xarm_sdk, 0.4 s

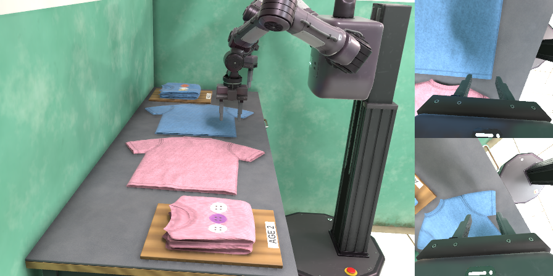R 389 -165 914, 0 0 -100, -87 49 0, 57. L 433 97 848, 0 0 -100, -100 -4 0, 54. Base. Camera 447 1507 1317, 4 -93 -37, -100 -6 3
right.set_servo_cartesian([389.3, -164.9, 914.2, 179.9, -0.1, -119.7])
right.set_gripper_position(437)
left.set_servo_cartesian([432.9, 97.1, 848.4, -179.8, 0.1, -87.7])
left.set_gripper_position(417)
base.move(0.0, 0.0, 0.0)

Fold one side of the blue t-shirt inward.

right.set_servo_cartesian([376.9, -167.2, 883.4, 179.8, -0.1, -104.4])
right.set_gripper_position(345)
left.set_servo_cartesian([433.0, 97.8, 836.7, -179.9, 0.1, -87.7])
left.set_gripper_position(316)
